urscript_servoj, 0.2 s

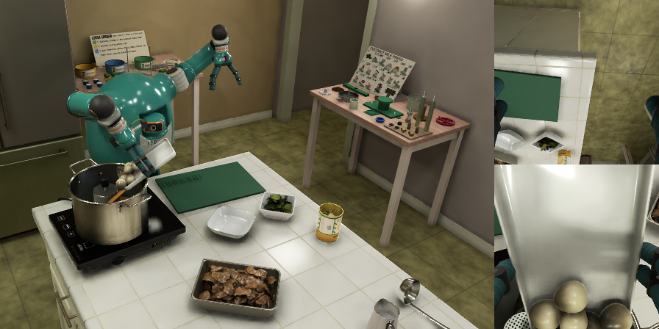R joints 123 74 -108 34 141 -98 22, 551 -454 322, 26 42 -87, 85 -52 0, 109, tips 0 -64 146, 12 62 147, -12 62 147. L joints 112 111 -55 128 -53 99 122, 279 309 306, 28 -11 -95, 35 94 0, 126, tips 0 75 145, 12 -74 146, -12 -74 146. Torso joints 480. Base. Camera 1594 -1388 1115, -49 71 -50, 80 59 6
servoj([2.1382, 1.2866, -1.8793, 0.6021, 2.4584, -1.7090, 0.3753]) # right
rq_move(34) # right
set_thumb([0.000, -0.064, 0.146]) # right
set_index([0.012, 0.062, 0.147]) # right
set_middle([-0.012, 0.062, 0.147]) # right
servoj([1.9622, 1.9400, -0.9573, 2.2389, -0.9251, 1.7246, 2.1256]) # left
rq_move(0) # left
set_thumb([0.000, 0.075, 0.145]) # left
set_index([0.012, -0.074, 0.146]) # left
set_middle([-0.012, -0.074, 0.146]) # left
set_torso([0.480])
set_base([0.000, 0.000, 0.0000])

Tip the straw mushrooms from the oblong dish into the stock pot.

servoj([2.1060, 1.3582, -1.8275, 0.6404, 2.5265, -1.6692, 0.3864]) # right
rq_move(64) # right
set_thumb([0.000, -0.040, 0.148]) # right
set_index([0.012, 0.041, 0.149]) # right
set_middle([-0.012, 0.042, 0.149]) # right
servoj([1.9614, 1.9411, -0.9581, 2.2394, -0.9255, 1.7242, 2.1244]) # left
set_thumb([0.000, 0.074, 0.145]) # left
set_base([0.000, 0.000, 0.0002])
